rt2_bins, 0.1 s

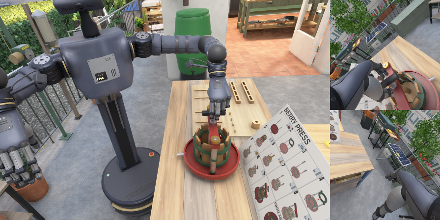R 538 -289 387, 0 0 -100, 100 0 0, 96, tips 15 -12 123, 21 106 124, 4 106 125, -13 107 122, -28 104 102. L 553 286 285, 3 0 -100, -82 57 -2, 36, tips 15 -21 124, 24 -73 125, 7 -72 125, -10 -40 66, -22 -39 59. Base. Camera 990 -117 745, -73 33 -59, 48 87 -10

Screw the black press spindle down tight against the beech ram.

0 128 128 128 128 128 128 0 128 128 128 128 128 128 128 128 128 128 128 128 128 128 128 120 123 130 128 128 128 138 128 130 128 128 126 128 128 126 128 128 128 128 129 128 128 128 128 128
